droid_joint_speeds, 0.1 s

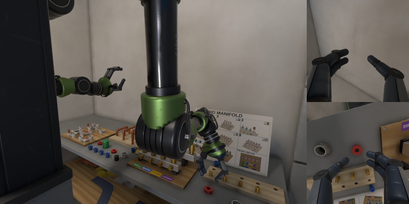R joints -5 -3 91 -35 -96 -78, 430 -245 79, 1 7 -100, 15 99 7, 40, tips 0 -30 146, 12 28 146, -12 28 146. L joints 0 -50 142 2 -15 -2, 393 221 480, 88 0 47, 47 0 -88, 44, tips 0 31 145, 12 -30 147, -12 -30 147. Torso joints 840. Base. Camera -195 -395 481, 81 56 -17, 57 -82 0

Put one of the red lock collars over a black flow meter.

[0.00, 0.00, 0.00, 0.00, 0.00, 0.00, 0.67, 0.000, 0.000, 0.000, 0.000, 0.000, 0.000, 0.000, 0.000, 0.000, 0.00, 0.00, 0.00, 0.00, 0.00, 0.00, 0.65, 0.000, 0.000, 0.000, 0.000, 0.000, 0.000, 0.000, 0.000, 0.000, 0.000, 0.000, 0.000, 0.00]
